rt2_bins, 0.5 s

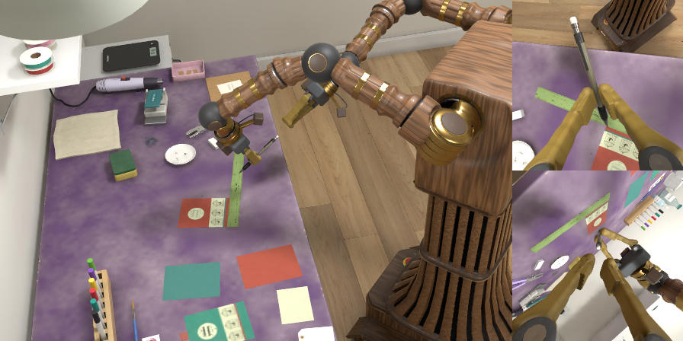R 471 222 184, 36 78 -51, -19 60 78, 10. L 515 337 120, -19 -43 -88, -92 40 1, 5. Camera -392 1417 1360, 47 -57 -67, -81 -59 -7

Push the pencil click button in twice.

0 101 65 150 70 153 124 136 87 174 97 182 109 163 255
